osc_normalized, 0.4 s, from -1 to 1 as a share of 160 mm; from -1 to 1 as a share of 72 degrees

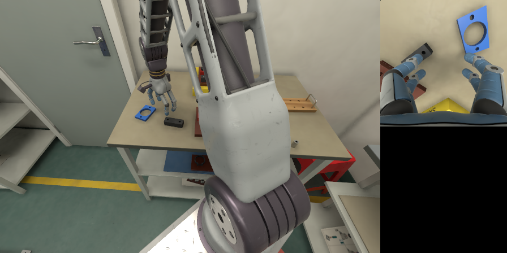R 800 -115 68, 0 -1 -100, 99 10 0, 81, tips 18 -49 147, 18 48 147, -18 48 147, -18 -48 147. Base. Camera 287 141 543, 52 -42 -74, -63 -78 0

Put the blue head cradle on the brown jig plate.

[0.300, 0.275, -0.081, 0.002, 0.000, 0.200, -0.29, 0.000, 0.000, 0.000, 0.000, 0.000, 0.000, 0.000, 0.000, 0.000, 0.000, 0.000, 0.000, 0.000, 0.000, 0.000]
